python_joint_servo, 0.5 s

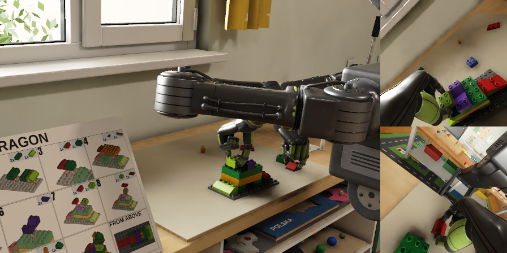R joints 80 36 -94 90 112 -102 -125, 383 -183 29, 0 -1 -100, -100 0 0, 17, tips 15 24 125, 15 68 126, 6 43 75, -10 41 66, -21 39 60. L joints 93 39 -100 136 47 -87 99, 392 91 100, 2 -1 -100, -100 3 -2, 15, tips 15 -27 124, 15 -69 125, 7 -45 63, -10 -42 56, -22 -41 51. Torso joints 307. Base. Camera -398 1085 558, 67 -69 -28, -70 -71 6
right.servo_j([1.400, 0.629, -1.644, 1.567, 1.954, -1.785, -2.179])
right.gripper.move(0.017)
right.move_thumb(0.015, 0.024, 0.125)
right.move_index(0.015, 0.068, 0.126)
right.move_middle(0.006, 0.043, 0.075)
right.move_ring(-0.010, 0.041, 0.066)
right.move_little(-0.021, 0.039, 0.060)
left.servo_j([1.620, 0.676, -1.750, 2.369, 0.829, -1.515, 1.727])
left.gripper.move(0.015)
left.move_thumb(0.015, -0.027, 0.124)
left.move_index(0.015, -0.069, 0.125)
left.move_middle(0.007, -0.045, 0.063)
left.move_ring(-0.010, -0.042, 0.056)
left.move_little(-0.022, -0.041, 0.051)
torso.move(0.307)
base.move(0.000, 0.000, 0.000)

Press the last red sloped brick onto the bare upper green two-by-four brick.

right.servo_j([1.400, 0.629, -1.644, 1.565, 1.955, -1.785, -2.179])
right.gripper.move(0.000)
right.move_thumb(0.016, 0.036, 0.122)
right.move_index(0.016, 0.057, 0.122)
right.move_middle(0.007, 0.044, 0.069)
right.move_ring(-0.010, 0.041, 0.061)
right.move_little(-0.020, 0.040, 0.055)
left.servo_j([1.598, 0.673, -1.765, 2.362, 0.796, -1.509, 1.734])
left.gripper.move(0.000)
left.move_thumb(0.015, -0.038, 0.122)
left.move_index(0.016, -0.058, 0.123)
left.move_little(-0.021, -0.041, 0.052)
